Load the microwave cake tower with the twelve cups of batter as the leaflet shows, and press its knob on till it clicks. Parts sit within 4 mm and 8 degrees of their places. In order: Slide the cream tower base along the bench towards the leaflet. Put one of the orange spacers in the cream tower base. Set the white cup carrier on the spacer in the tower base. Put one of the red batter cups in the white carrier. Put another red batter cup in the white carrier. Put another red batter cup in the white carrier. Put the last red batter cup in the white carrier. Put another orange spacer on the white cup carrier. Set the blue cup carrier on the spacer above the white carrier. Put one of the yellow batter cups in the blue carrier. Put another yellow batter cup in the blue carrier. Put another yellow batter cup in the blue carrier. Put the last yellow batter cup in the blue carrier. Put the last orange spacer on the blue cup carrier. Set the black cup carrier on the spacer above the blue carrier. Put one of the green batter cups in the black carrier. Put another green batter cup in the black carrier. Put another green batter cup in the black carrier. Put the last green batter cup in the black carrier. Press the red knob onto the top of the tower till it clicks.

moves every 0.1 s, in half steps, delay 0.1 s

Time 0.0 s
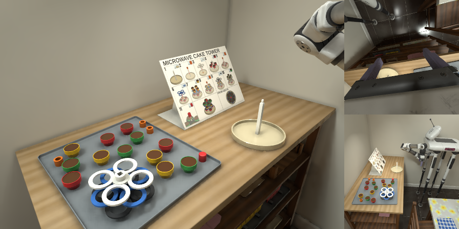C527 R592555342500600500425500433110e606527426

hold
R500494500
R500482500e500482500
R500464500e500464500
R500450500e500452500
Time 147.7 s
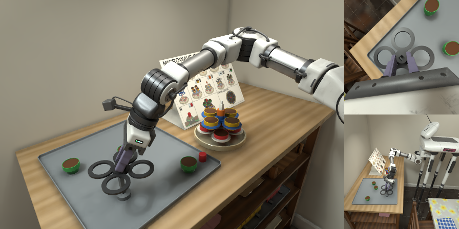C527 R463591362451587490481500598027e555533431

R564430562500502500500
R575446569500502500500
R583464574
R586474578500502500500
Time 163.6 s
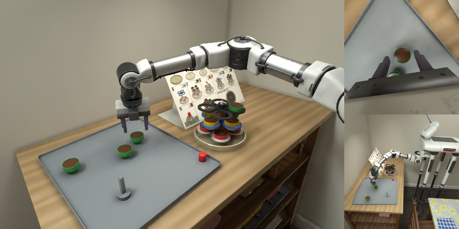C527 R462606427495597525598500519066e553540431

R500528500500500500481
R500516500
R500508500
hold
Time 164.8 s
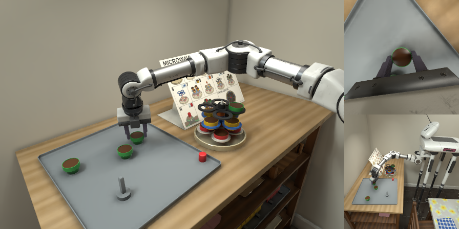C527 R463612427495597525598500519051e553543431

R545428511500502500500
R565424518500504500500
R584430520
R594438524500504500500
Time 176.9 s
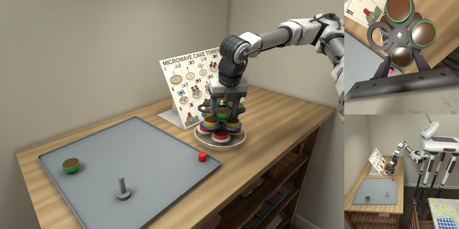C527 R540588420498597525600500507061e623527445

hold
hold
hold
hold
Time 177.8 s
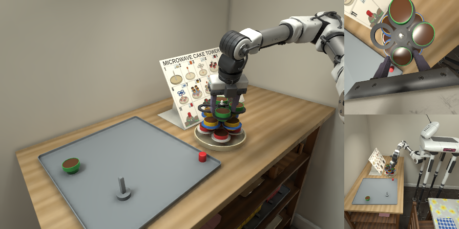C527 R540584420498596526600500508061e623525444

R425444481504480500500
R404458477506474500505e404480499
R392474473508470501500e393488495
R388486474508470501500e395494491
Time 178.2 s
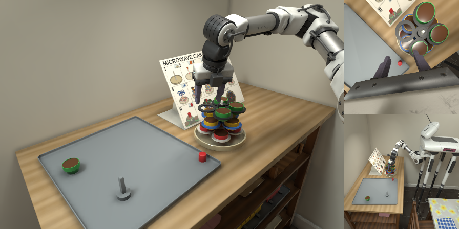C527 R524574416494596528597500522061e609520444

R386496472506470504500
R386504472506470504500
R386510472506470504500
R388512474506470504500
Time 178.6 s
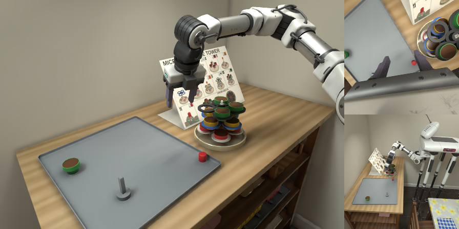C527 R501573410486594531591499542066e588519441

R388514474506468506500
R388518474506468506500
R388520472506470506500
R388522472506470506500
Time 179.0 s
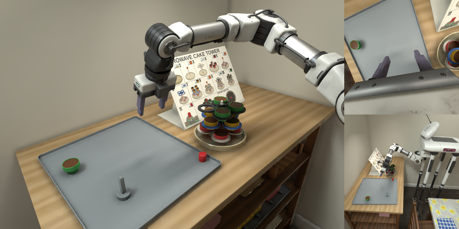C527 R478576405478593530579499561066e570522436

R388524472504470506500
R388526472505470508500
R388526472505470508500
R390528472505470508500
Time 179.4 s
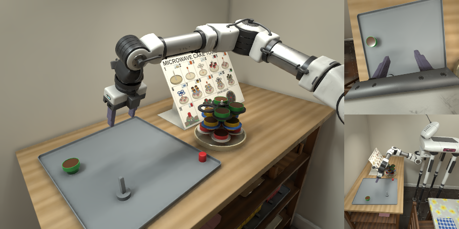C527 R455580399468591528565500576066e554527428

R392532473504470506500
R392538473504470506500
R394542473505472508500
R400548475503472508500
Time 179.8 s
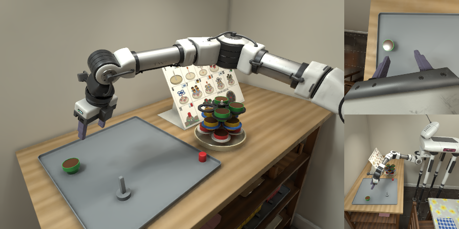C527 R433587392460589522548499588066e541535418

R412558476503476508500
R429562483502480506500
R455552489502488504500
R480536497
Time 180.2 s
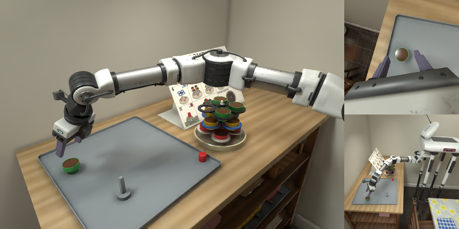C527 R417598388454587517534500594066e530544406

R494520500500498502500
R498510502
hold
R500504500
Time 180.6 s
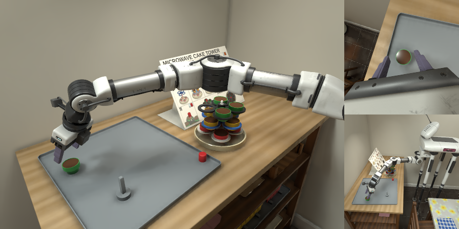C527 R415601388453587516533500594066e529548404

hold
hold
hold
R500510500
R500524502
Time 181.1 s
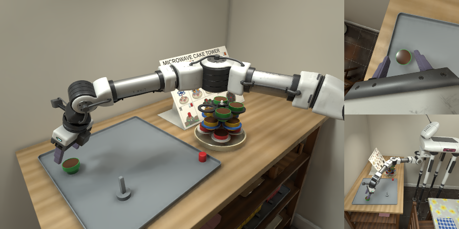C527 R415602387453587517533500594066e529548404

R500538502
R500540502
R500536500
R500528498500500502481
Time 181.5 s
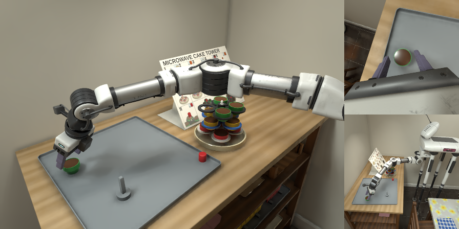C527 R415608388453587517533500594066e529551405

R500518500
R500508500500500500500
R500502500
hold
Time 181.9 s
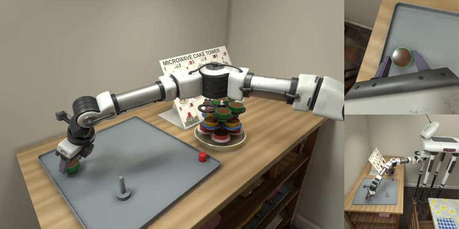C527 R415612388453586517533500594052e529553405

hold
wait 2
R508494503
R521484509
R546472521
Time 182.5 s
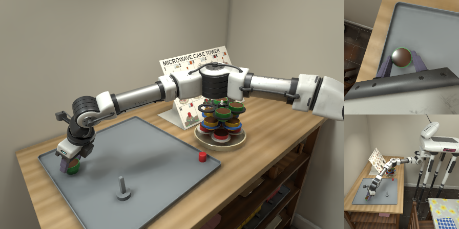C527 R415612388453587517533500594051e529553405

R568464529
R587462536498498500500
R593462538
R599464539
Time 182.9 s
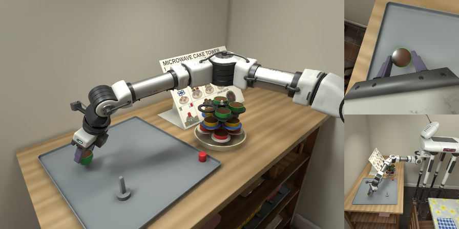C527 R428606393452586516532500595051e539547418

R599466541500498498500
R599468541
R599466541
R601466541
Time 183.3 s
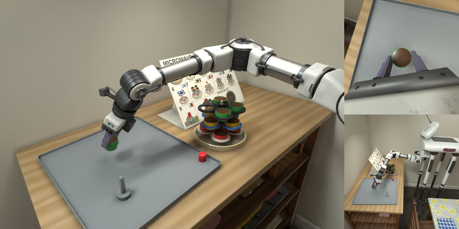C527 R448599401452586516531500595051e556540433

R601468541500498500500
R599470541
R599468541
R601468543
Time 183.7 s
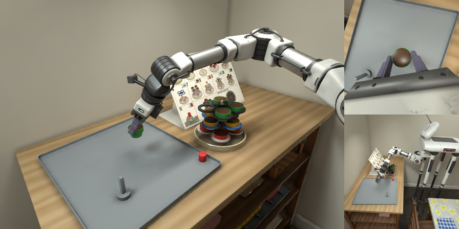C527 R468592410452586516530500595051e576535443

R601468543500498498500
R601470543
R599470541
R599470541498498500500
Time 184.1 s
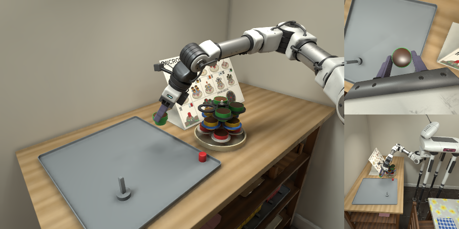C527 R489586418452586515529499596051e599532447

R601470543
R601472543
R601474541
R595476540
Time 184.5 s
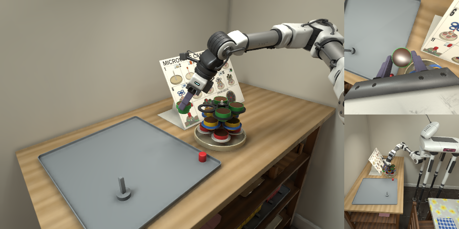C527 R509581426452586514528500596051e623531446

R585480538500498500500
R560490528
R535498516
R517500507
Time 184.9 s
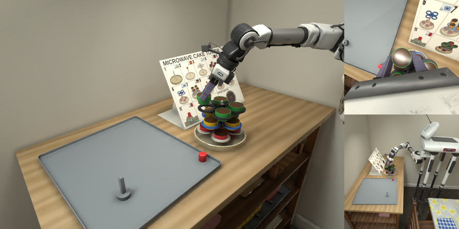C527 R526577434452586514528500596051e643534441

R508500503
R504500502
R502500502
hold
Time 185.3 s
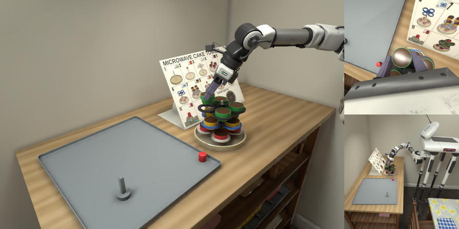C527 R528577434452587514527500596051e645535440

hold
hold
R500510500
R500520500
R500528500
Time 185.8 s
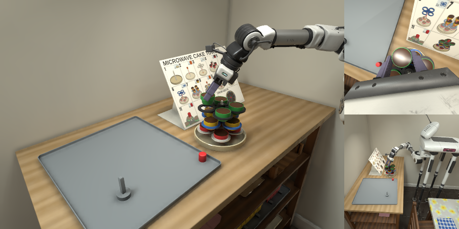C527 R528579435452587514528500596051e646535440

R500530502
R500530500e498518504
R502528500e502520504
R502522498
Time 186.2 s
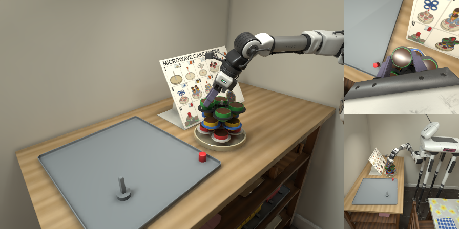C527 R528584435452587514528500596051e646538440

R500516500500500500510
hold
hold
hold
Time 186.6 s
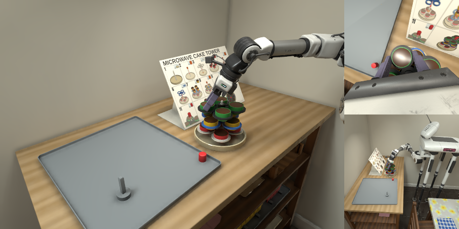C527 R528587435452587514527500596061e646540441

hold
hold
R500486500
R500470496500498498500
R497446482500488496500
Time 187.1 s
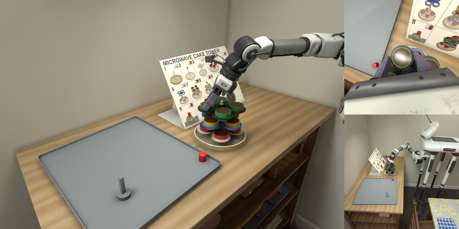C527 R528585435452587514527500596061e646540441

R492436465500474494500
R486462443499458490500
R483504425499446486479
R482544417499438484500
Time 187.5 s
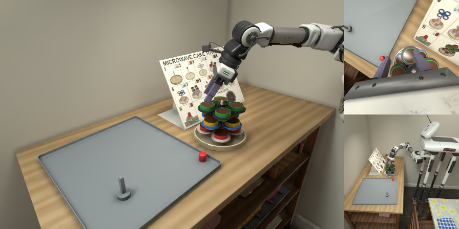C527 R526576426455589504506499600061e642535441

R482566415501438482500
R484578417503438484500
R484582419505438484500
R487584425507442485500
